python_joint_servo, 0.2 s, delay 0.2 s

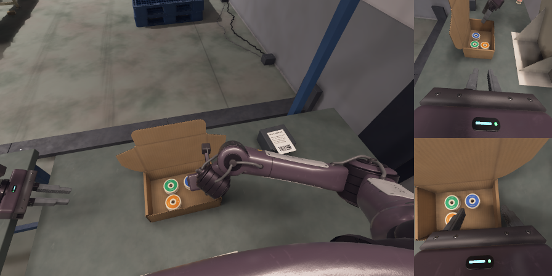R joints 36 36 -68 112 -62 -68 131, 429 -73 128, 48 1 -88, 1 -100 -1, 85. L joints 65 80 -87 90 -58 45 13, 417 323 219, 0 -77 -64, -100 0 0, 21. Torso joints 842. Base. Head -13 53. Camera 128 -13 764, 58 -14 -80, -22 -97 0
right.servo_j([0.625, 0.630, -1.188, 1.954, -1.081, -1.184, 2.294])
right.gripper.move(0.085)
left.servo_j([1.137, 1.398, -1.512, 1.573, -1.021, 0.785, 0.231])
left.gripper.move(0.021)
torso.move(0.842)
base.move(0.000, 0.000, 0.000)
head.move(-0.226, 0.926)

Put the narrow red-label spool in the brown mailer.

right.servo_j([0.635, 1.006, -1.363, 2.199, -0.755, -1.094, 2.134])
left.servo_j([1.136, 1.395, -1.514, 1.568, -1.021, 0.786, 0.228])
